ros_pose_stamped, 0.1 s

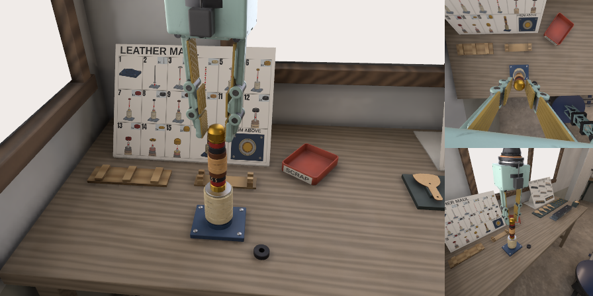R 656 693 246, 0 0 -100, -18 -98 0, 40. Camera 113 623 562, 83 9 -56, 10 -100 -2
pose: {position: {x: 0.6562, y: 0.6927, z: 0.2459}, orientation: {x: -0.996, y: 0.090, z: 0.002, w: 0.001}}
gripper: {position: 0.0401}

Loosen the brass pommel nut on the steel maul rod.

pose: {position: {x: 0.6557, y: 0.6925, z: 0.2463}, orientation: {x: -0.963, y: 0.268, z: 0.001, w: 0.002}}
